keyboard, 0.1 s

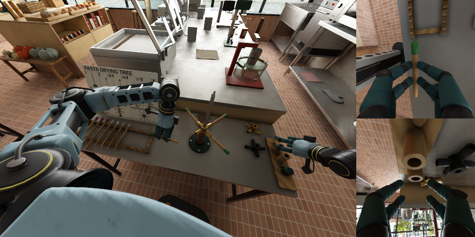R 496 504 266, 3 72 69, -100 0 4, 45, tips 18 -31 131, 19 31 131, -19 30 131, -19 -30 131. L -63 459 268, -16 96 -25, 29 29 91, 5, tips 19 9 130, 19 -12 131, -19 -11 131, -19 10 130. Base. Camera 1372, 0 78 63, 100 0 0

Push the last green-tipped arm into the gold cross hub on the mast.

R> x1 L> d5 r3 s3 k1 q4 x5
